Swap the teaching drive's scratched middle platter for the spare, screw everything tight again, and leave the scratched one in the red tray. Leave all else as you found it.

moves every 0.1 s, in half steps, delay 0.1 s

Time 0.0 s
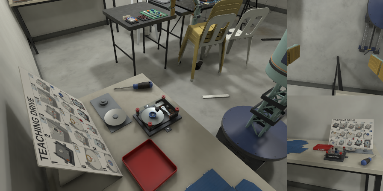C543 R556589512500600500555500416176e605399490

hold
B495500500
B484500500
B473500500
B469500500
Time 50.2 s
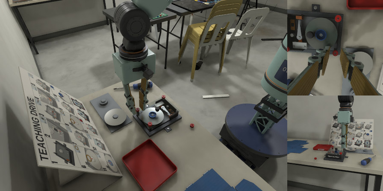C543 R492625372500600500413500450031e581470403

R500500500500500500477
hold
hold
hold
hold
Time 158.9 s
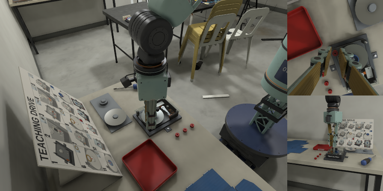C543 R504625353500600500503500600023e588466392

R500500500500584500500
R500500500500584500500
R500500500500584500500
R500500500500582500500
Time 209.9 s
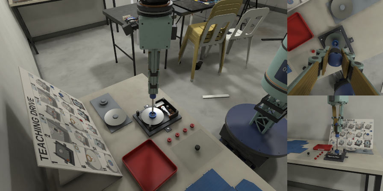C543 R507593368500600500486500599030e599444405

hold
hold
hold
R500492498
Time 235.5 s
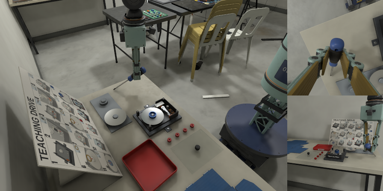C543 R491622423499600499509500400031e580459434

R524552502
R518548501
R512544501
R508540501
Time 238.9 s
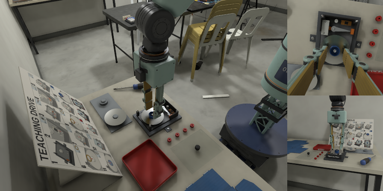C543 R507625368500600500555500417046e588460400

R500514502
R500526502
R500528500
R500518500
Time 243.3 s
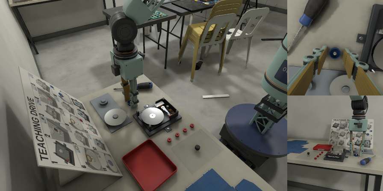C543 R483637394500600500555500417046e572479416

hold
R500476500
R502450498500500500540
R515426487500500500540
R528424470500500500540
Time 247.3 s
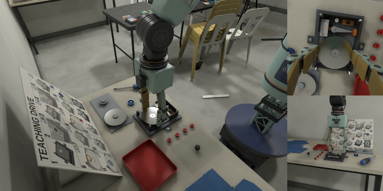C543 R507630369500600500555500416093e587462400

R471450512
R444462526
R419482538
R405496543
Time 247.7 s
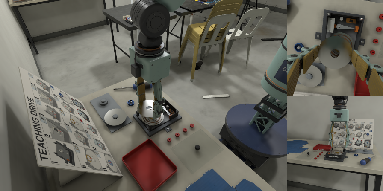C543 R500621372500600500555500417093e584463405

R396502547
R396502547
R396502547
R396504547
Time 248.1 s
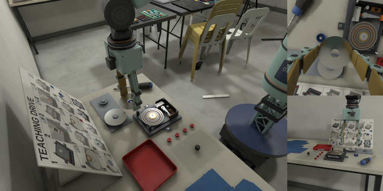C543 R479620382502600499555498416093e574478411

R396504549
R398506547
R411524542
R430544531
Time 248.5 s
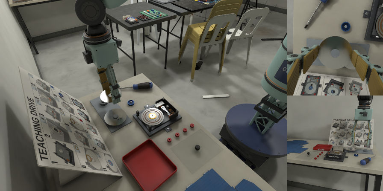C543 R458620391502600499555498416093e563500417

R457552517
R481544509
R496526502
hold
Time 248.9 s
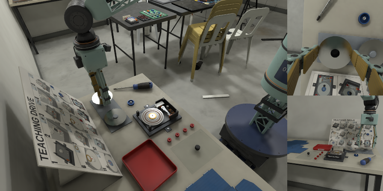C543 R450630395501600499555499416093e560510418

hold
hold
R500514500
R500524502
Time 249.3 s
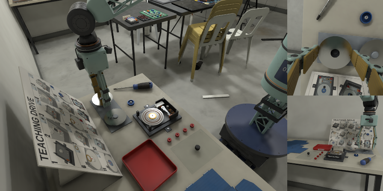C543 R450630395500600500555500416093e560510418

R500526502
R500516500
R500508500
hold
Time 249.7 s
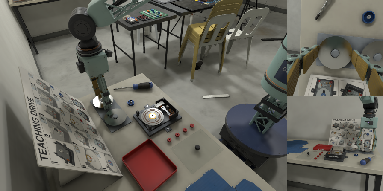C543 R450634395500600500555500416093e560512418

R500500500
hold
R500502500500500500515
hold
hold
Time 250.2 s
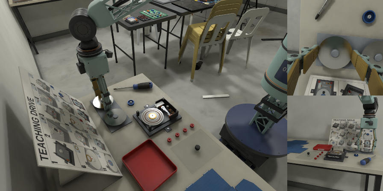C543 R450635395500600500555500416093e560512418

hold
hold
hold
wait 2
R502474498
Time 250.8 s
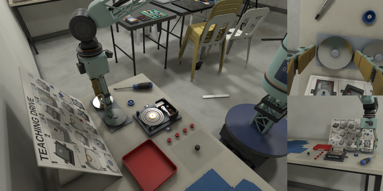C543 R450635395500600500555500416109e560512418

R506448496500500500460
R523426490500500500460
R546430479500500500460
R573450467502500498460
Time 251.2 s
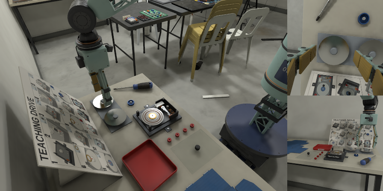C543 R453624393499600499555500416093e564497417

R591474459502500498460
R600496453500500498473
R604498453
R600498453500500496500
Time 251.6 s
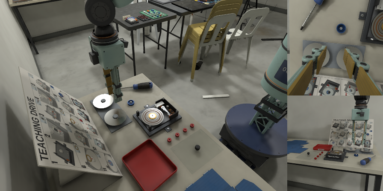C543 R475619383498600499555501416045e575475411

R600500453
R600500453
R600500455
R589508458
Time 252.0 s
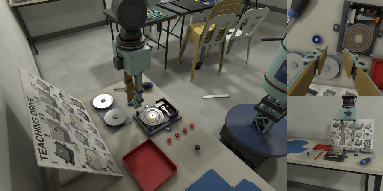C543 R494619375498600500555501416045e585462405

R575520465
R546532477
R519536489
R502524498
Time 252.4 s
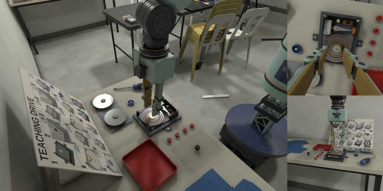C543 R508625368499600500555501416045e589460400

R498510500
hold
hold
R500516502
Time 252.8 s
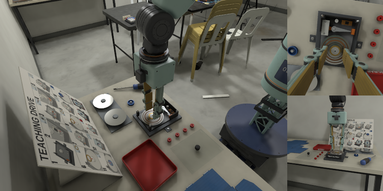C543 R507626368500600500555500416045e588461400

R500530502
R500532500
R500518500
R500508500
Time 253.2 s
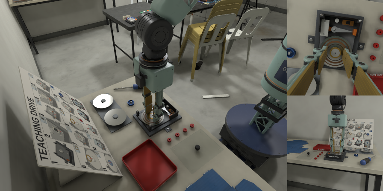C543 R507631369500600500555500416045e586464400

hold
R500508500500500500490
R500508500500500500490
R500508500500500500490
hold
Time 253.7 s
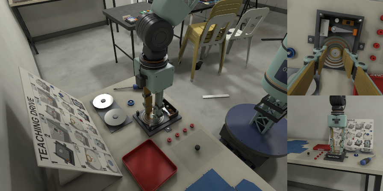C543 R507631369500600500555500416035e586464400

R500506500500500500491
hold
hold
hold
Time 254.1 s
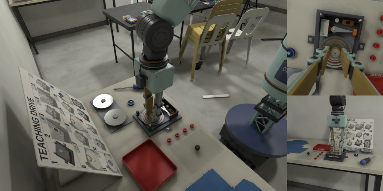C543 R507631369500600500555500416032e586464400

hold
R500506500500500500494
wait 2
R500504500
R500500500
R500498500
R500496500
R500496500
hold
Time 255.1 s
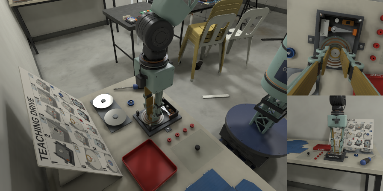C543 R507631369500600500555500416032e586464400

hold
R500494500
R500488500
R500476500
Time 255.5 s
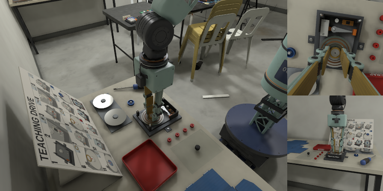C543 R507629369500600500555500416032e586463400

R498464506
R492452525
R486454553
R478470581
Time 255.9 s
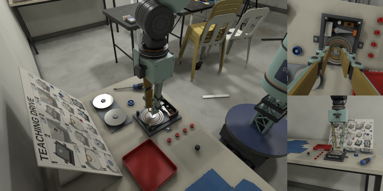C543 R506621374499600500555500416032e589457404

R473490596
R472512602
R473524600
R478546581
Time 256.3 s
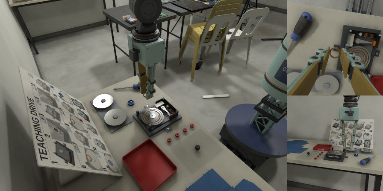C543 R500622397501600499555499416032e584458418

R484566557
R492570529
R497558510
R500536500
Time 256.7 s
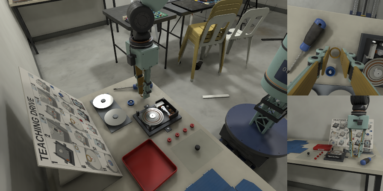C543 R498634403501600499555499416032e578466421

R500522498
R500508498
R500502500500500500512
R500500500
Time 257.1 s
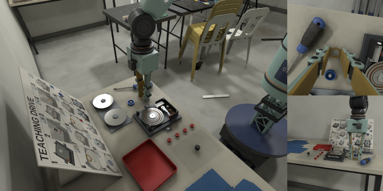C543 R498637403500600500555500416032e577467420

hold
hold
hold
hold
R500476500
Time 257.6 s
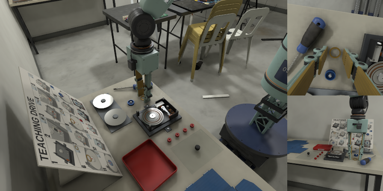C543 R498637403500600500555500416044e577467420

R500450498500500500540
R505424484500500500540
R511422465500500500540
R519440433500500500540
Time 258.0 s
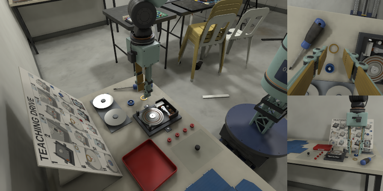C543 R499624399499600500555500416058e583458420

R527466408500500498540
R530492396502500498536
R528502396
R525518408
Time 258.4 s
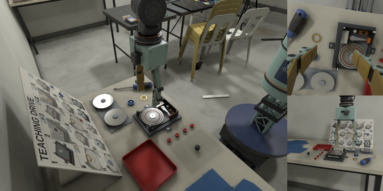C543 R505619379499600501555501416108e588456407

R519536427
R511544459
R503538484
R500524498
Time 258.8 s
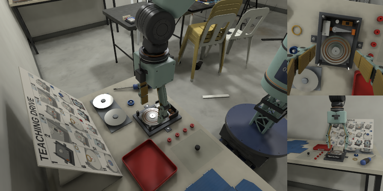C543 R507627369500600502555501416108e587462400

hold
hold
R500498502498500500500
hold
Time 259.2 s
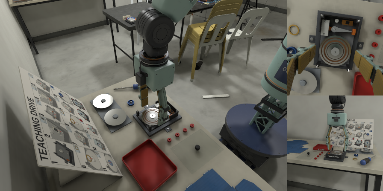C543 R507628368500600500555500416108e587462400

R500500500
R500502500
R500514500
R500524500
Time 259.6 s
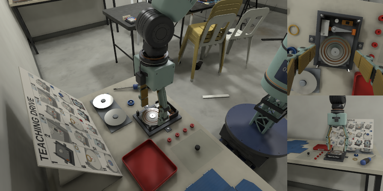C543 R507629369500600500555500416108e586463400

R500526500
R500518500
hold
hold
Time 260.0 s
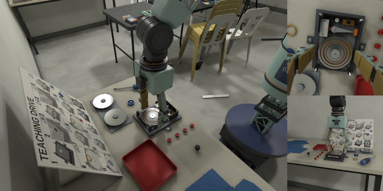C543 R507633369500600500555500416108e585465399

R500500500500500500460
R500500500500500500460
R500500500500500500460
hold
R500500500500500500460
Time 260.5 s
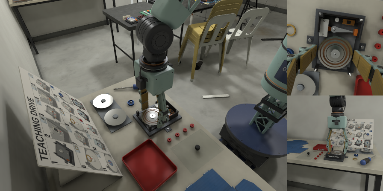C543 R507633369500600500555500416094e585465399

R500500500500500500490
R500502500500500500490
R500502500500500500490
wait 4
R500496500
R500490500
R500484500
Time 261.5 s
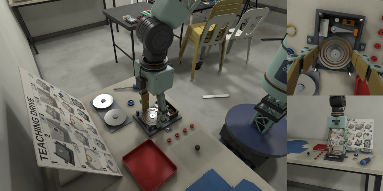C543 R507633369500600500555500416093e586465400

R500480500
R500464500
R498450494
R497454462500498498500
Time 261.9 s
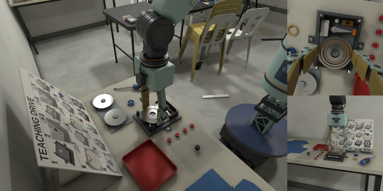C543 R507627368499600500555500416093e588460401

R493474427500496498500
R491492403502496498500
R492498395502496500500
R492502391500494502500
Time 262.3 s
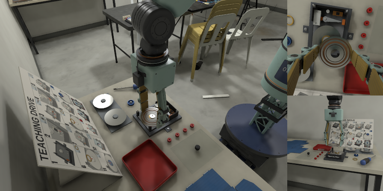C543 R506621353501600501557500418093e589465390

R492500391498494502500
R492500391496494502500
R492504395
R493520409496496504500
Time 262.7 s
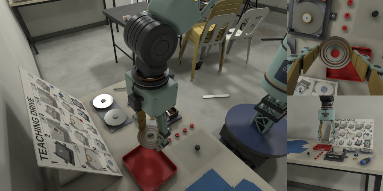C543 R504621327501600501560500420093e590475377

R493538429
R495546458496496502500
R497542484
R500524500
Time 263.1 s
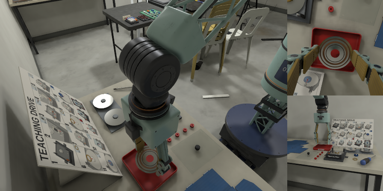C543 R503628317501600501562501422093e588485371

hold
hold
hold
R498520504
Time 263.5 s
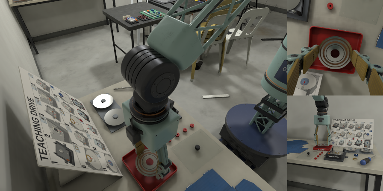C543 R503630317500600500562500422093e588484371

R496536506500502500500
R496538504
R498522502
R500510500
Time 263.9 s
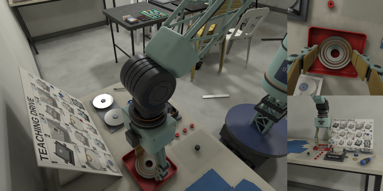C543 R503636318501600500561499421093e587488371

R500506500500500502510
R502502500500500500500
hold
hold
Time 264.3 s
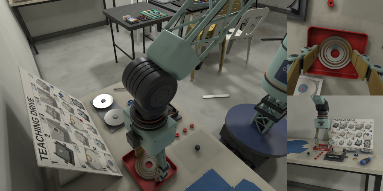C543 R503637318500600500561500421103e587488371

hold
hold
R498474500
R498448502500502500504
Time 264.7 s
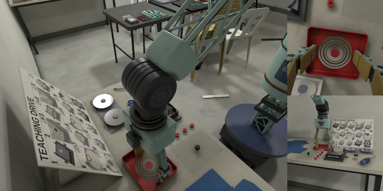C543 R503636318500600500561500421104e587488371

R489426519500508500500
R473428540500516500500
R455452565500520498500
R444480582500524498500
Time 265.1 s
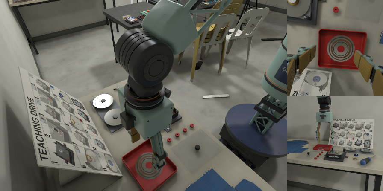C543 R496621328500600500551500414107e587480378

R437500592500526498500
R437500596500526500500
R435500594500526502500
R437502594502526500500
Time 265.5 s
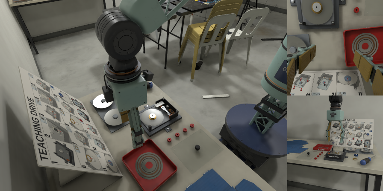C543 R484621346500600499536499407107e579483390

R439502592502526500500
R439504590502524502500
R444510582502522502500
R453520571502518502500
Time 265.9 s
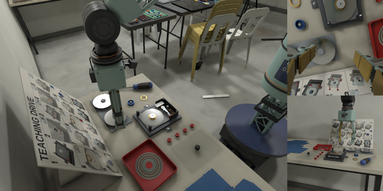C543 R471622364501600499518499402107e572489401

R471534542502510502500
R489536515500504502500
R500526500
hold
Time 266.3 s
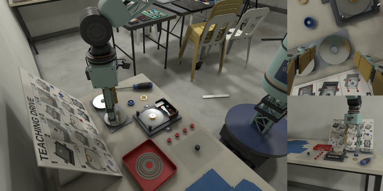C543 R468629370501600499513499401107e569495404

hold
R500500498
hold
hold
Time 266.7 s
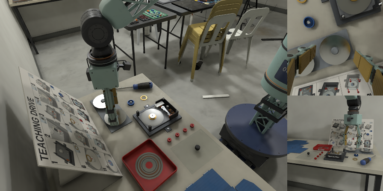C543 R468629370500600499513499401107e569494404

R500516500
R502532502502500500500
R502536502
R500522500
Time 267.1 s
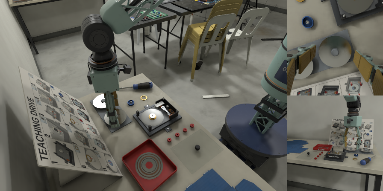C543 R468634370500600500513500401107e568497403

R500510500
hold
R500500500
hold
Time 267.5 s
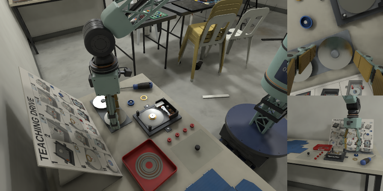C543 R468635370500600500513500401107e568497403

R500500500500500500460
R500500500500500500460
R500500500500500500460
R500500500500500500460
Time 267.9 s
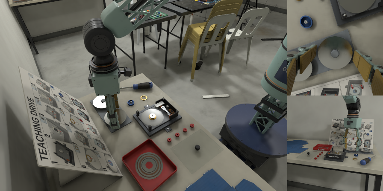C543 R468635370500600500513500401094e568498403

R500500500500500500460
R500500500500500500490
R500500500500500500490
R500500500500500500490
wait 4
R500496500
R500488500
R500474500
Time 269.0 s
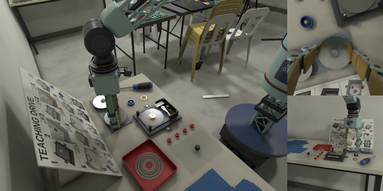C543 R468634370500600500513500401093e568497403

R500462500
R504442500500498500500
R514430499500494500500
R548446498500484498500
